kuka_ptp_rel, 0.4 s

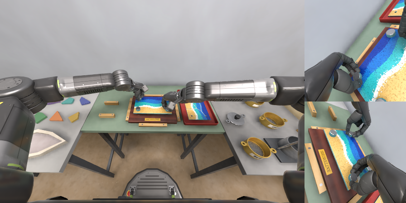R joints 102 43 -112 118 59 -47 54, 446 -90 66, -1 0 -100, 81 59 -1, 17, tips 13 31 124, 24 63 125, 6 63 125, -10 41 58, -21 40 53. L joints 91 35 -99 101 58 -57 55, 534 78 66, 0 1 -100, -93 38 1, 16, tips 17 -30 124, 24 -61 125, 5 -62 125, -9 -40 59, -21 -41 53. Torso joints 297. Base. Head 0 46. Camera 92 -1 525, 66 0 -75, 0 -100 0

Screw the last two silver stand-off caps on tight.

R: PTP_REL {A1 -2.10, A2 -7.67, A3 3.78, A4 2.04, A5 -6.50, A6 -25.32, A7 34.88}
R: GRIP(1.5)
R: SET_thumb({thumb_x 0.5, thumb_y 0.1, thumb_z -1.1})
R: SET_ring({ring_x -0.9, ring_y 0.7, ring_z -0.5})
R: SET_little({little_x -0.5, little_y 1.0, little_z -1.0})
L: PTP_REL {A1 0.01, A2 1.12, A3 1.12, A4 -9.24, A5 31.24, A6 8.95, A7 -53.30}
L: GRIP(1.0)
L: SET_thumb({thumb_x -1.3, thumb_y -0.3, thumb_z -0.1})
L: SET_ring({ring_x -0.9, ring_y -0.8, ring_z -0.6})
L: SET_little({little_x -0.3, little_y -1.0, little_z -2.2})
SET_torso({t1 -4.7})
